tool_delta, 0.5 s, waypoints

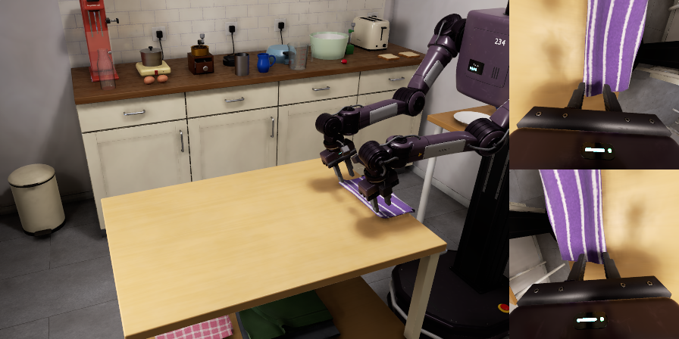R 317 737 1346, 37 93 4, -86 36 -35, 32. L 393 737 1159, 29 93 23, 86 -36 35, 34. Base. Camera 1597, 0 47 88, 100 0 0

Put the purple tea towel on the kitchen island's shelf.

R502500482483500498503 L502499483518499502500 B500500500
